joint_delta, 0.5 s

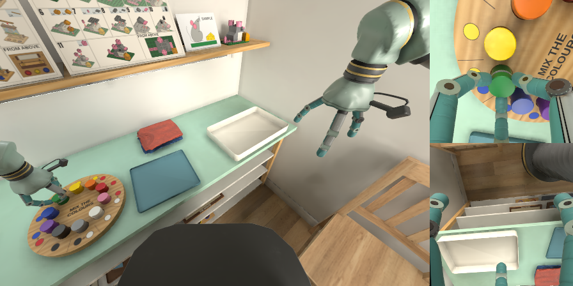R joints 110 56 -82 108 -125 141 91, 423 -305 1114, 0 0 -100, 0 100 0, 142, tips 0 -82 147, 71 41 147, -71 41 147. L joints 84 83 -100 86 -116 89 -121, 381 598 842, 0 0 -100, -13 -99 0, 31, tips 0 24 146, 20 -11 146, -20 -12 146. Torso joints 343. Base. Camera 107 0 1382, 72 -1 -69, -1 -100 0

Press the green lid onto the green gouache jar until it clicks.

L484495496493511474508485t500481492i476512486m523515486 B500500500
